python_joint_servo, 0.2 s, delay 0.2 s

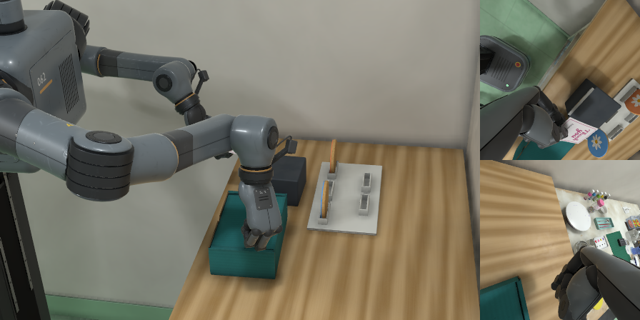R joints 77 49 -85 105 80 -88 127, 527 -91 936, -36 28 -89, 47 -77 -43, 0, tips 23 43 81, 23 47 124, 6 44 75, -13 40 67. L joints -35 51 12 130 -123 53 -6, 418 279 936, 91 -32 -27, 27 -4 96, 0, tips 16 -39 123, 24 -50 125, 6 -53 124, -13 -41 57. Torso joints 705. Base. Camera 726 -1244 1781, -16 85 -50, 99 16 -4
right.servo_j([1.342, 0.861, -1.488, 1.835, 1.394, -1.529, 2.208])
right.gripper.move(0.000)
right.move_thumb(0.023, 0.043, 0.081)
right.move_index(0.023, 0.047, 0.124)
right.move_middle(0.006, 0.044, 0.075)
right.move_ring(-0.013, 0.040, 0.067)
left.servo_j([-0.617, 0.885, 0.204, 2.275, -2.139, 0.931, -0.102])
left.gripper.move(0.000)
left.move_thumb(0.016, -0.039, 0.123)
left.move_index(0.024, -0.050, 0.125)
left.move_middle(0.006, -0.053, 0.124)
left.move_ring(-0.013, -0.041, 0.057)
torso.move(0.705)
base.move(0.000, 0.000, 0.000)

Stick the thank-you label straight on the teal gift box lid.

right.servo_j([1.340, 0.861, -1.488, 1.835, 1.393, -1.528, 2.208])
right.move_thumb(0.023, 0.044, 0.081)
right.move_index(0.023, 0.048, 0.124)
left.servo_j([-0.144, 0.829, -0.106, 2.300, -2.329, 1.408, 0.304])
left.move_thumb(0.018, -0.052, 0.119)
left.move_index(0.023, -0.043, 0.122)
left.move_middle(0.006, -0.050, 0.122)
left.move_ring(-0.013, -0.043, 0.056)
